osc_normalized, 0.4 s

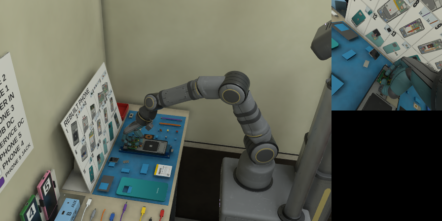R 533 -31 34, -14 13 -98, 99 -3 -15, 6, tips 15 26 91, 14 53 94, 5 36 63. Base. Camera 265 979 928, 12 -81 -57, -99 -16 3

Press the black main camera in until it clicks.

[0.001, 0.002, 0.057, 0.000, 0.000, 0.000, 0.83, 0.000, 0.000, 0.000, 0.008, -0.017, -0.019, 0.000, 0.000, 0.000, 0.000, 0.000, 0.000]
